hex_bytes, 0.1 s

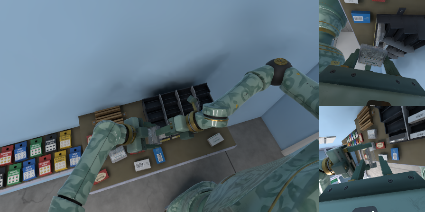R 33 679 266, -71 70 -1, 69 70 22, 40. L -1 708 264, 67 71 23, -16 -17 97, 66. Base. Camera 869, 2 87 48, 100 -3 0

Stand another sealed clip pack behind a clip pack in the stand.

8027FF8637FB7FA803A238008008008008008006C6800800800
